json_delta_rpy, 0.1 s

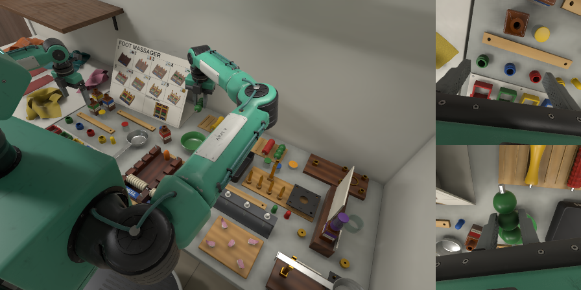R 709 -43 156, 0 -1 -100, 12 -99 1, 30. L 534 456 127, 0 0 -100, 0 -100 0, 110. Base. Camera -32 -397 780, 65 23 -73, 39 -92 6

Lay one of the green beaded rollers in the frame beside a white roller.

{"right": {"position": {"x": -26.8, "y": 4.8, "z": 0.2}, "rotation": {"roll": -0.4, "pitch": 0.1, "yaw": 5.9}, "grip": 0.01}}
